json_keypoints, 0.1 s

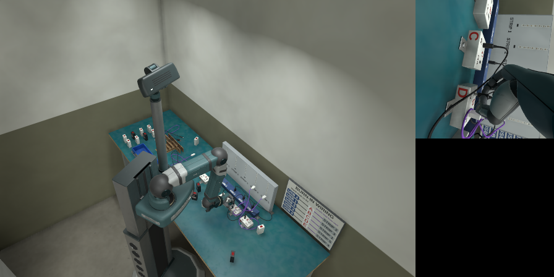R 302 407 47, 73 26 -63, -27 96 7, 0, tips 17 35 106, 19 55 109, 6 45 63. Base. Camera 717 -720 1617, -37 67 -65, 87 49 1
{"arm": {"points": [214.5, 376.1, 122.7, 305.0, 397.6, 46.2, 299.5, 416.8, 47.7], "thumb": [17.5, 35.1, 106.4], "index": [19.1, 55.0, 109.3], "middle": [6.1, 44.7, 62.6]}, "base": [0.0, 0.0, 0.000]}

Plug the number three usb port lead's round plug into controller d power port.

{"arm": {"points": [214.3, 374.8, 118.0, 304.7, 396.3, 41.5, 299.2, 415.5, 43.0], "thumb": [20.0, 49.6, 98.0], "index": [21.8, 39.9, 98.8], "middle": [6.1, 44.7, 62.7]}, "base": [0.1, 0.0, 0.000]}
